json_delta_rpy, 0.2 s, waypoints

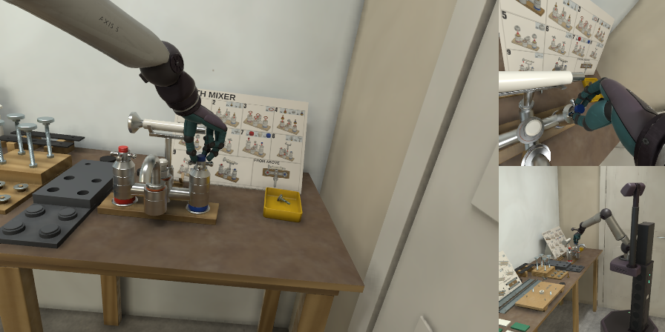R 643 -8 160, 6 3 -100, 89 -46 4, 20, tips 15 29 124, 24 62 126, 6 65 125, -10 40 66, -21 39 59. Base. Camera 35 -284 407, 90 23 -36, 29 -95 12

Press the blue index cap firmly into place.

{"arm": {"grip": 0.11, "thumb": {"thumb_x": 0.0, "thumb_y": 3.3, "thumb_z": 0.0}, "index": {"index_x": 0.0, "index_y": -7.1, "index_z": -0.5}, "middle": {"middle_x": 0.0, "middle_y": -5.1, "middle_z": 0.0}, "ring": {"ring_x": 0.0, "ring_y": -0.1, "ring_z": -0.1}, "little": {"little_x": 0.2, "little_y": 0.0, "little_z": 0.0}}}
